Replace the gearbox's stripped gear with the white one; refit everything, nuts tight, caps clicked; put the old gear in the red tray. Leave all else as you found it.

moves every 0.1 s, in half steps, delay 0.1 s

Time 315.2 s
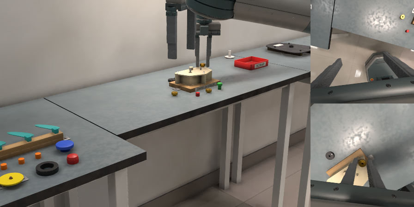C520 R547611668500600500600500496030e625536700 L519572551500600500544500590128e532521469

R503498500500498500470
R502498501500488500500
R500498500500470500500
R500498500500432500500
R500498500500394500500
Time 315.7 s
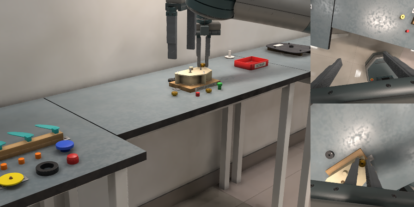C520 R547611668500600500600500505020e625537700 L519572551500600500544500590128e532521469

R500498500500366500500
R500498500500352500500
R502498501500348500500e498502499
R502498501500346500500
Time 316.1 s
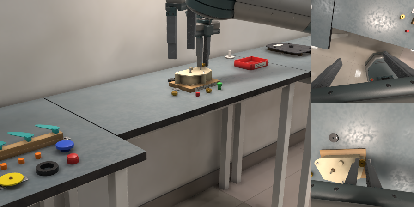C520 R547611668500600500574500567020e625538700 L519572551500600500544500590128e532521469

R502498501500346500500
R500498500500346500500
R500498500500344500500
R500498500500344500500
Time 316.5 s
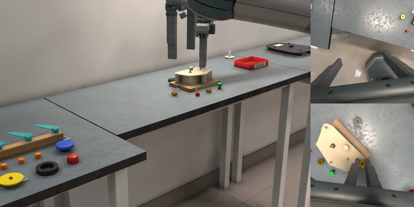C520 R547611668500600500500500600020e625538700 L519572551500600500544500590128e532521469

R500498500500344500500
R500498500500346500500e498504499
R500498500500346500500
R500498500500344500500
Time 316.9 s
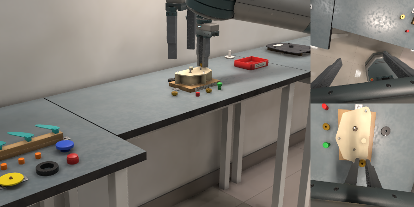C520 R547611668500600500426500567020e626539701 L519572551500600500544500590128e532521469

R500498500500344500500
R500498500500344500500
R500498500500346500500e497500497
R500498500500346500500
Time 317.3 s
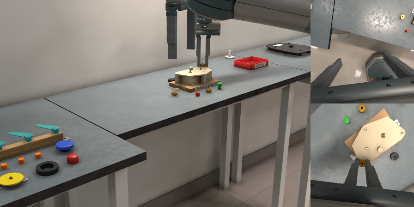C520 R547611668500600500401500489020e626540701 L519572551500600500544500590128e532521469

R500498500500344500500
R500498500500344500500
R500498500500344500500
R500498500500352500500
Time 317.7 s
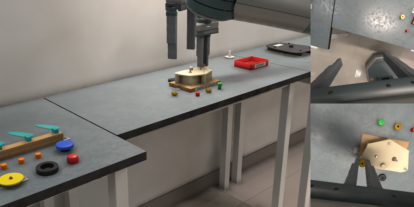C520 R547611668500600500441500419020e626540701 L519572551500600500544500590128e532521469

R500498500500392500500
R500498500500436500500
hold
hold
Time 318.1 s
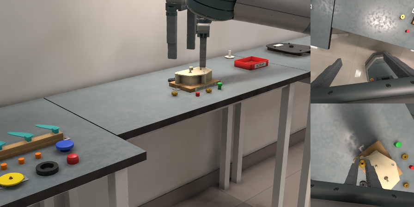C520 R547611668500600500493500400020e625541700 L519572551500600500544500590128e532521469

hold
hold
R500498500500512500510
R500498500500530500500
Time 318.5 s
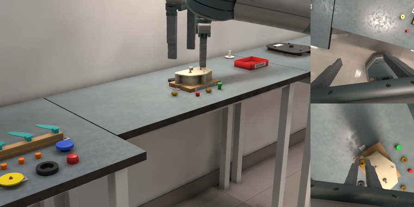C520 R547611668500600500496500400022e625541700 L519572551500600500544500590128e532521469

R503498500500570500500e498494499
R504498498500606500500
R504498498500634500500
R503498500500646500500
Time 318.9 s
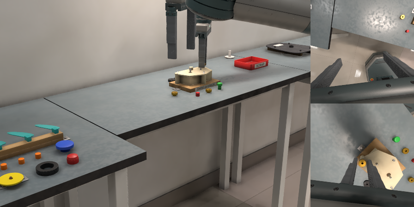C520 R547611668500600500459500409030e625540700 L519572551500600500544500590128e532521469

R503500500500652500500
R500498500500654500500
R501498498500654500500e497494497
R501498498500654500500
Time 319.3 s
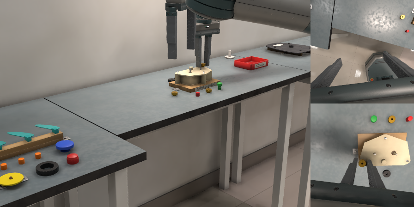C520 R547611668500600500405500468030e625540700 L519572551500600500544500590128e532521469

R503498500500654500500
R503498500500654500500
R502498501500654500500
R500498500500654500500
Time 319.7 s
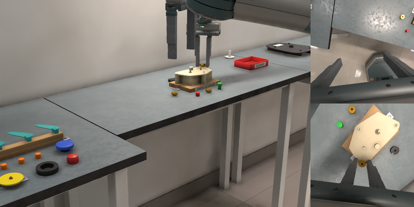C520 R547611668500600500413500549030e625539700 L519572551500600500544500590128e532521469

R501498498502654501500e497494497
R501498498502654501500
R503498500502654501500
R503498500500654500500
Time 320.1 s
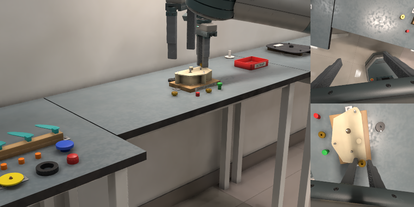C520 R546611668500600500477500597030e625538700 L519572551500600500544500590128e532521469

R503498500500654500500
R503498500500654500500e497494497
R501498498500654500500
R501498498500654500500
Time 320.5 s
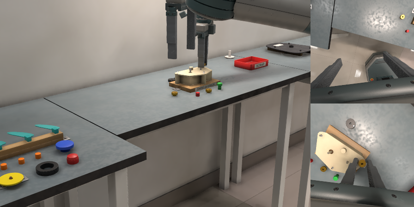C520 R547611668500600500557500582030e625537700 L519572551500600500544500590128e532521469

R501498498500654500500
R503498500500648500500
R503498500500608500500
R503498500500564500500
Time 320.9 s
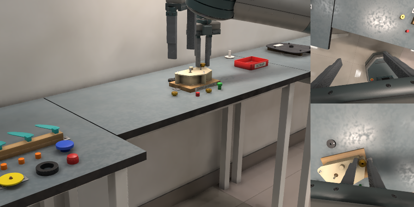C520 R547611667500600500599500514030e625537700 L519572551500600500544500590128e532521469

hold
hold
hold
hold
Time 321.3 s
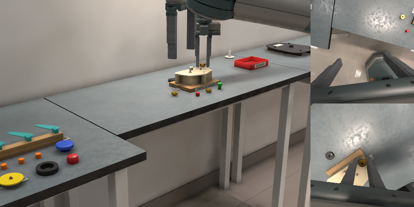C520 R547611668500600500600500495030e625537700 L519572551500600500544500590128e532521469

R502498501500486500470
R502498501500468500500
R501498498500430500500
R500498500500394500500e497500497
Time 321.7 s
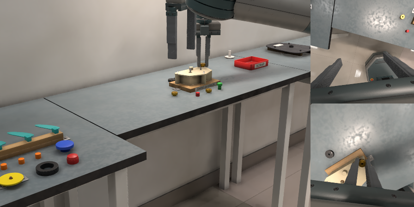C520 R547611668500600500600500505020e625537700 L519572551500600500544500590128e532521469

R500498500500366500500
R500498500500354500500
R501498498499348502500
R501498498499346502500
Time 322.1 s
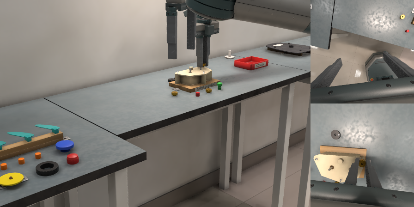C520 R547611668500600500566500575020e625538700 L519572551500600500544500590128e532521469

R503498500499346502500
R503498500499346502500e500502500
R501498498500346500500
R501498498500346500500
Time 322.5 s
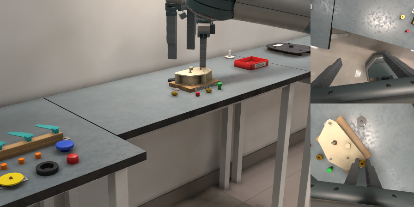C520 R547611668500600500489500599020e625538700 L519572551500600500544500590128e532521469

R500498500500346500500
R500498500500346500500
R500498500500346500500
R502498501500346500500
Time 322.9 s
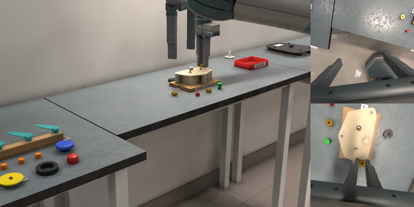C520 R547611668500600500419500558020e626539700 L519572551500600500544500590128e532521469

R502498501500346500500e493504496
R502498501500346500500
R500498500500346500500
R500498500500346500500
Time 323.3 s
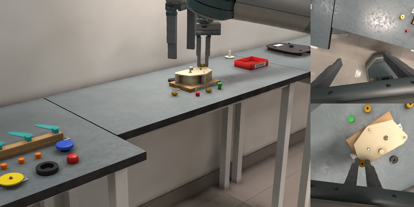C520 R547611668500600500402500479020e626540701 L519572551500600500544500590128e532521469

R500498500500346500500
R500498500500344500500e497500497
R500498500500344500500
R500498500500352500500
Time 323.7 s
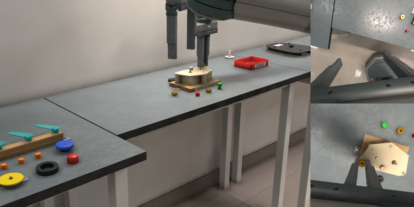C520 R547611668500600500442500419020e626540701 L519572551500600500544500590128e532521469

R500498500500392500500
R500498500500438500500
hold
hold
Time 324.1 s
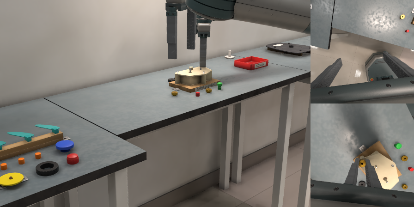C520 R547611668500600500495500400020e626540701 L519572551500600500544500590128e532521469

hold
hold
R500498500500512500510
R500498500500530500500
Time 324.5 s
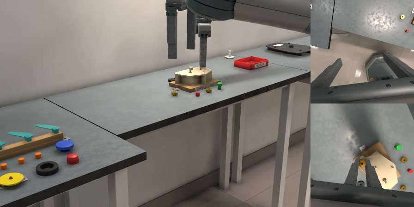C520 R547611668500600500495500400029e625540700 L519572551500600500544500590128e532521469

R503498500500570500500
R504498498500606500500
R504498498500634500500
R503498500500648500500e497494497
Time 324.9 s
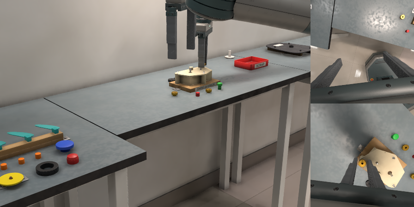C520 R547611668500600500451500413030e625540701 L519572551500600500544500590128e532521469

R503498500500652500500
R500498500500654500500
R501498498500654500500
R501498498500654500500
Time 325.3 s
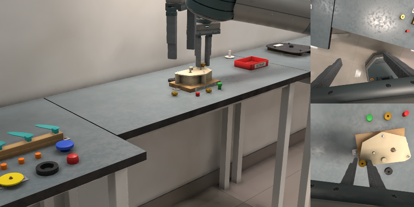C520 R547611668500600500403500478030e625539700 L519572551500600500544500590128e532521469

R503498500500654500500
R503498500500654500500
R503498500500654500500e498494499
R503498500500654500500
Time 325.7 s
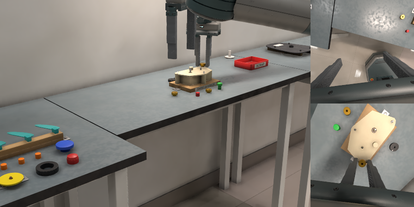C520 R547611668500600500418500557030e625539700 L519572551500600500544500590128e532521469

R500498500502654501500
R501500498500654500500
R501500498500654500500
R503498500500654500500
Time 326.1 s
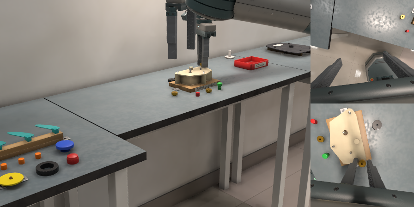C520 R547611667500600500488500599030e625538700 L519572551500600500544500590128e532521469

R503498500500654500500
R503498500500654500500e497492497
R503498500500654500500
R502498501500654500500
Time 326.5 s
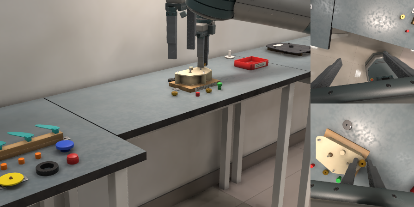C520 R547611668500600500565500576030e626537700 L519572551500600500544500590128e532521469

R501496498500654500500
R500494500500648500500
R501494498500608500500
R501494498500564500500
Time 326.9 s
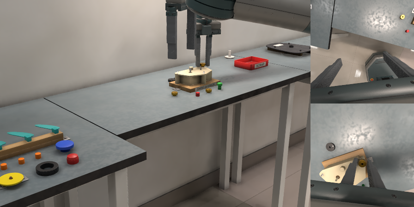C520 R547611668500600500600500507030e626537700 L519572551500600500544500590128e532521469

hold
hold
hold
hold
